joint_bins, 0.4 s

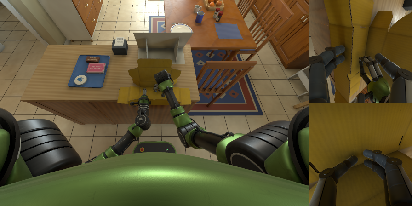R joints -23 12 90 -21 -98 -65, 554 -28 845, 23 37 -90, -2 93 38, 11, tips 0 -14 145, 12 14 147, -12 14 147. L joints -43 -22 116 -79 -44 -101, 461 62 912, 71 1 -71, 71 1 71, 63, tips 0 39 145, 12 -40 147, -12 -41 147. Torso joints 653. Base. Head 0 66. Camera 88 1 1636, 41 0 -91, 0 -100 0

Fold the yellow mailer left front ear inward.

128 128 128 128 128 128 79 128 128 128 128 128 128 128 128 128 116 121 131 122 117 136 122 128 128 128 128 129 127 128 128 128 128 128 128 128 128 128
